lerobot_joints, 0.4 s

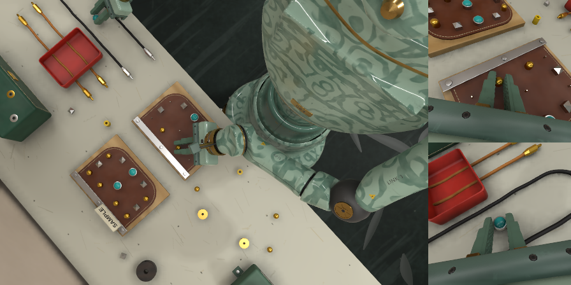R joints 20 83 -96 90 -34 -51 -4, 253 -617 19, 66 -37 -65, -48 -88 0, 21. L joints 46 -2 -100 73 9 -47 -101, 393 -182 36, 52 -57 -64, -75 -66 -1, 14. Torso joints 442. Base. Camera 404 -40 1125, -8 -7 -99, -64 77 -1
{"right_j1.pos": 20.5, "right_j2.pos": 82.9, "right_j3.pos": -95.9, "right_j4.pos": 90.1, "right_j5.pos": -34.3, "right_j6.pos": -51.2, "right_j7.pos": -4.0, "right_grip.pos": 19, "left_j1.pos": 46.2, "left_j2.pos": -1.7, "left_j3.pos": -99.7, "left_j4.pos": 73.5, "left_j5.pos": 9.1, "left_j6.pos": -46.8, "left_j7.pos": -100.9, "left_grip.pos": 13, "t1.pos": 442.3, "forward.pos": 0.0, "left.pos": 0.0, "turn_left.pos": 0.0}

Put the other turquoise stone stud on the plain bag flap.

{"right_j1.pos": 20.7, "right_j2.pos": 85.0, "right_j3.pos": -95.5, "right_j4.pos": 92.6, "right_j5.pos": -33.8, "right_j6.pos": -51.0, "right_j7.pos": -5.0, "right_grip.pos": 0, "left_j1.pos": 46.2, "left_j2.pos": -1.9, "left_j3.pos": -99.8, "left_j4.pos": 73.1, "left_j5.pos": 9.3, "left_j6.pos": -46.6, "left_j7.pos": -101.0, "left_grip.pos": 0, "t1.pos": 442.2, "forward.pos": 0.1, "left.pos": 0.0, "turn_left.pos": 0.0}
